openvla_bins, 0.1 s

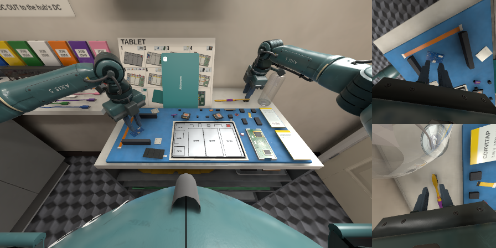R 305 -152 622, 1 56 83, 1 83 -56, 28. L -189 5 460, 1 70 72, 63 -56 54, 20. Base. Head 0 46. Camera 388, 0 -70 -72

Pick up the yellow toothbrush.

128 132 132 128 128 128 65 128 128 128 128 128 128 47 128 128 128 128 128
